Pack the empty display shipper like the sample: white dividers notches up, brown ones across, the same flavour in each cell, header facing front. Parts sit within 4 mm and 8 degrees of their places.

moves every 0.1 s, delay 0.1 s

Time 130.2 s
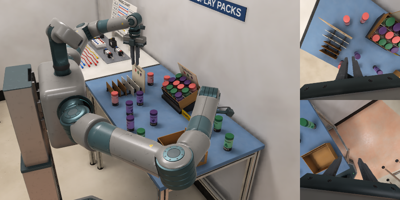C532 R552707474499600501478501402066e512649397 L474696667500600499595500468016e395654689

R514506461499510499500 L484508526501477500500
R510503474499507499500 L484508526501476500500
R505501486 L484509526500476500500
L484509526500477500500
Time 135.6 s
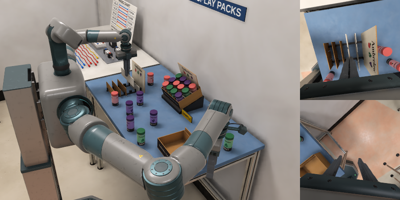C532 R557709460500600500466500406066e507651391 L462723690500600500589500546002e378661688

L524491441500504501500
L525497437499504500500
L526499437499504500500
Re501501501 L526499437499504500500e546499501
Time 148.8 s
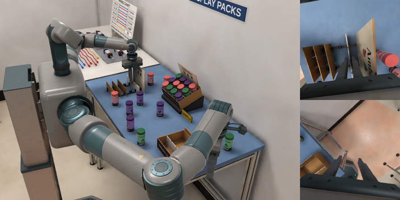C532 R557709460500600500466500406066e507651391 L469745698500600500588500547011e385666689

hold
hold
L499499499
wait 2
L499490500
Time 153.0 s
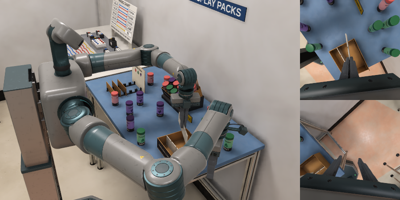C532 R557709460500600500466500406066e507650391 L540721539499600501599501510002e497659610

L504521491
L500513499
L499505501
hold
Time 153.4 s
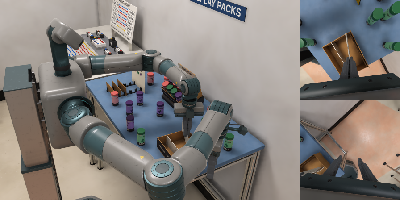C532 R557709460500600500466500406066e507650391 L542728535500600500600500509002e498662608

hold
hold
hold
hold
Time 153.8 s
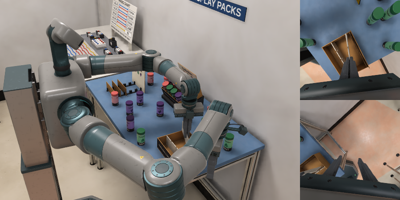C532 R557709460500600500466500406066e507650391 L541728535500600500600500509002e498662608

hold
hold
L498499502
hold
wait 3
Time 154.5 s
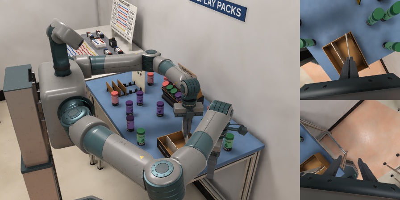C532 R557709460500600500466500406066e507650391 L541728535500600500600500509002e498662609

L498506501
L498513501
L498518501500497500500
L498519500499493500500
L498518500499487499500
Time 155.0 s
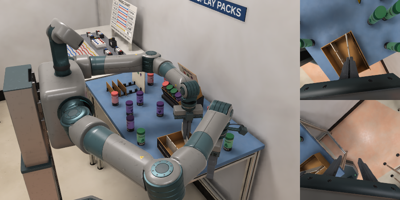C532 R557709460500600500466500406066e507650391 L541733535499600500599500512002e498666609

L499518500500483499500
L499517501500480500500
L499517501500481500500
L499516501500485500500
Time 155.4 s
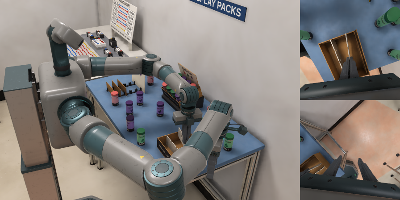C532 R557709460500600500466500406066e507650391 L541740535500600500594500534002e497670609

L499516501500490499500
L498513500
L498508500
L499503501500499500500
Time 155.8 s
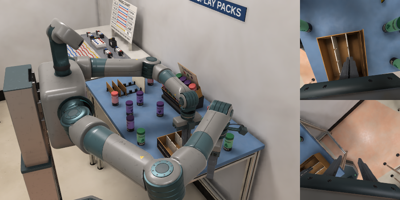C532 R557709460500600500466500406066e507650391 L541745535500600500591500542002e497673609

L499501501
hold
hold
hold
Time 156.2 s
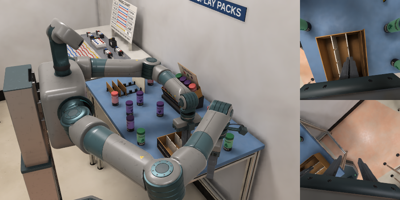C532 R557709460500600500466500406066e507650391 L541745535500600500590500543002e497673609

L499499500500500500514
L499499500500500500505
hold
hold
hold
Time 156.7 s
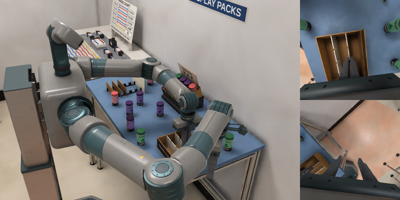C532 R557709460500600500466500406066e507650391 L541745535500600500590500543004e497673608

hold
L498499501500500500522
hold
hold
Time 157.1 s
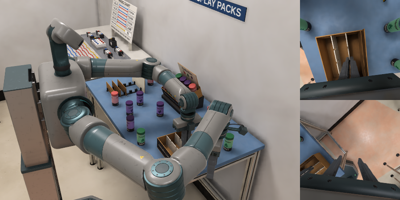C532 R557709460500600500466500406066e507650391 L541745535500600500590500543026e497673608

hold
hold
hold
hold
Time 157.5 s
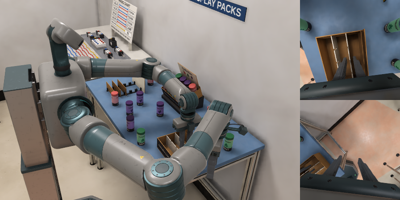C532 R557709460500600500466500406066e507650391 L541745535500600500590500543026e497673608

L499489501
L499477501
L498459503
L494450508
L484458524
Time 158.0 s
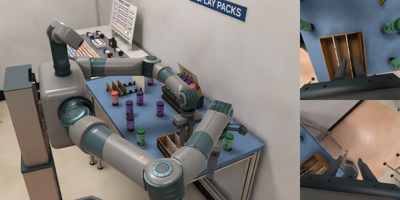C532 R557709460500600500466500406066e507650391 L541734536500600500590500543026e497667610

L474475541
L468490555
L465497559500500500490
L464499559500499501500e471498558
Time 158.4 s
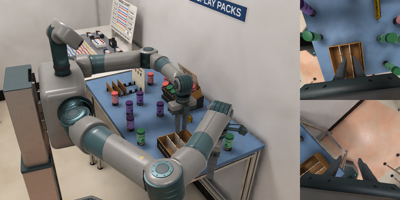C532 R557709460500600500466500406066e507650391 L531728553501600500590499543016e491663628

L463500558500499501500
L464500558
L464500559
L464500560
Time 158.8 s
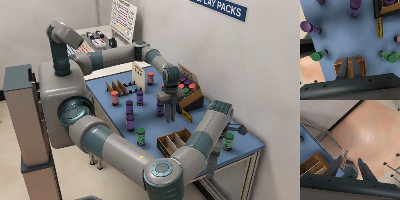C532 R557709460500600500466500406066e507650391 L519728573501600500590499544016e478663648

L464500560
L464500559500499501500
L464500558
L464500558
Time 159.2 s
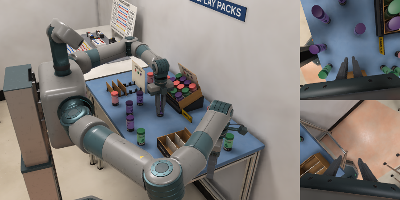C532 R557709460500600500466500406066e507650391 L507728594501600499590500544016e461664666

L464499559e443498538
L465499559e441496535
L465499559
L464500558
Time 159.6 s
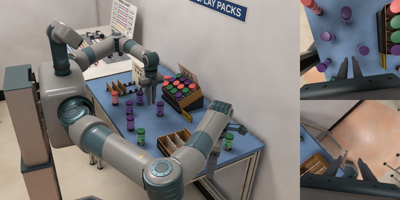C532 R557709460500600500466500406066e507651391 L497728612501600500590500544016e439663679

L464499558500499500500
L465499558
L465499559e435497515
R499499500 L465500558501499501500
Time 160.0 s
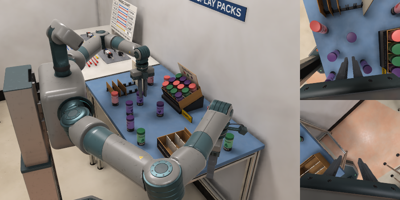C532 R557709460500600500466500406066e507651391 L483728635501600499589500545016e415663687

L464500558
L464500558
L465499558
L465499558
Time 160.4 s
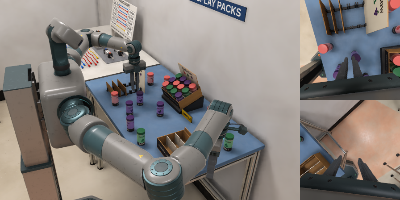C532 R557709460500600500466500406066e507650391 L472728653500600499589500546016e392662689

L465499558
L465499558501499500500
L465500557
L468504553
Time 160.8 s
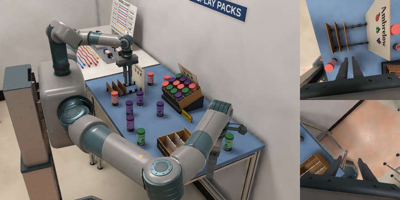C532 R557709460500600500466500406066e507650391 L460728674500600499589500546016e374662687

L471510547
L480515532
L489516517
L496512506
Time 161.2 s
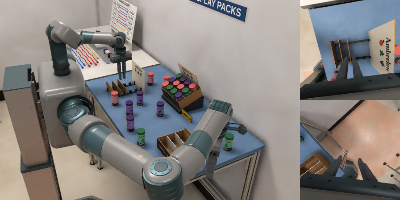C532 R557709460500600500466500406066e507650391 L451733689500600499589500546016e366662685

hold
hold
hold
hold
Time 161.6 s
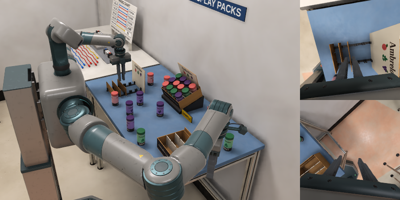C532 R557709460500600500466500406066e507650391 L451734690500600500589500546016e366662685

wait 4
L500499497
hold
hold
hold
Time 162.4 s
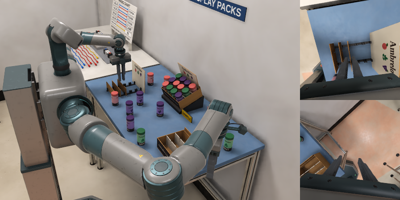C532 R557709460500600500466500406066e507650391 L451734689500600500589500546016e366662685

hold
L500505499
L500512498
L500521498
L499525499500499500500
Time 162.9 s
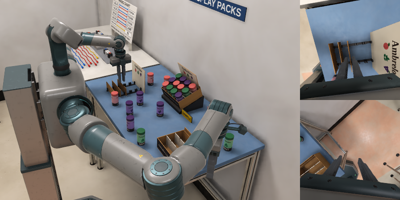C532 R557709460500600500466500406066e507650391 L451739689500600500589500546016e367662686

L499523500
L499518499
hold
L499503499
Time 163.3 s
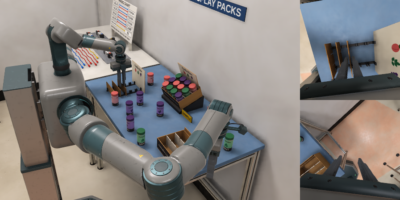C532 R557709460500600500466500406066e507650391 L451745689500600500588500547016e367663686

hold
L499499500500500500484
hold
hold
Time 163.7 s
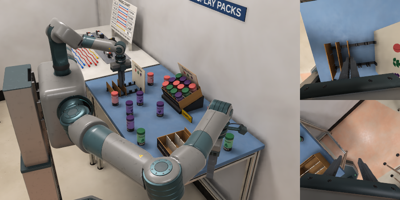C532 R557709460500600500466500406066e507650391 L451746689500600500588500547002e367663686

hold
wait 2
L500491499
L500480499
L500464499
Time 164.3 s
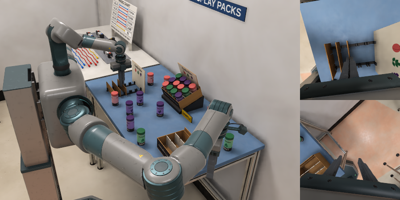C532 R557709460500600500466500406066e507650391 L451742689500600500588500547002e367663686

L500452498
L504444492500502499500
L508445483500505500500
L516459467500510500500
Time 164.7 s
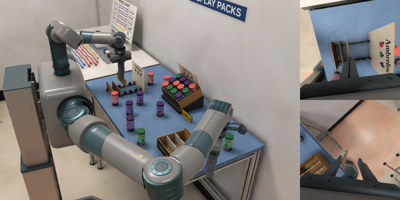C532 R557709460500600500466500406066e507650391 L453723685501600500590499544002e367661686

Re500500501 L524476453500514500500e532497507
L529491444500517500500
L531496441500518500500
L531499440500518500500
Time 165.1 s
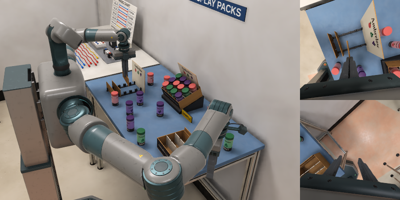C532 R557709460500600500466500406066e507650391 L464719666501600501597499525002e379660688

L531499440500517499500
L531500440500517499500e557499501
L530499440500517499500e559497499
L530499440500518499500e562496496
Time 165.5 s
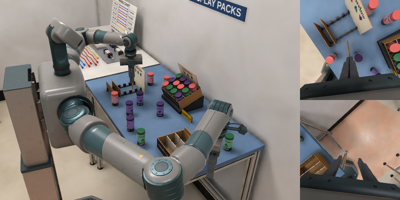C532 R557709460500600500466500406066e507650391 L473720648501600502600499507002e399660689

L531499440500518499500
L531499441500518499500
L531499441500517500500
L531499441500517500500
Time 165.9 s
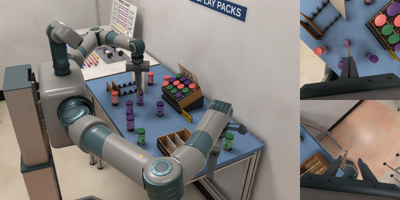C532 R557709460500600500466500406066e507650391 L485719627502600502599498485002e423659685

L531499440500518499500e568497475
L530500440500518499500
L530499441500518499500
L530499441500517499500
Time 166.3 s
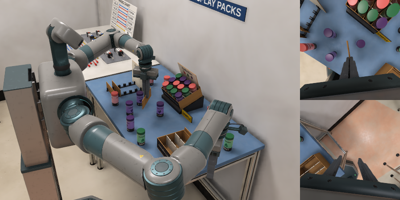C532 R557709460500600500466500406066e507650391 L497719603503600502592498461002e447658675

L531499441500517499500
L530500441500517499500
L530500441501518499500e553497454
L530499442501518499500
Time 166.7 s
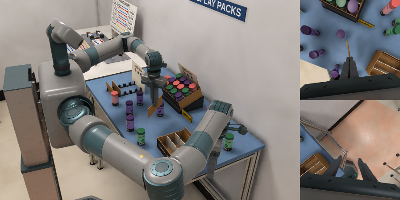C532 R557709460500600500466500406066e507650391 L507720585503600502584499445002e468658660

L531498442501518499500
L531498441500517499500
L530499441500517499500
L530500442500517498500
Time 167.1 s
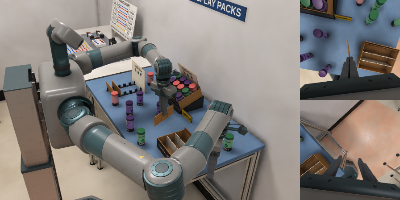C532 R557709460500600500466500406066e507650391 L518719564504600503570500428002e484657641

L530500442501518498500
L530499442501518499500
L530500443501517499500
L526507450500515499500
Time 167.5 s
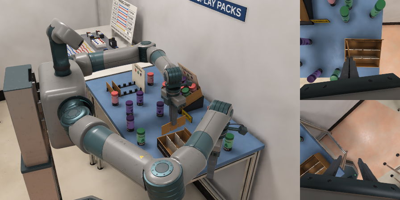C532 R557709460500600500466500406066e507650391 L531720541504600504551501414002e494657620

L521515460500512498500
L513520476500508499500
L506519489
L501513498
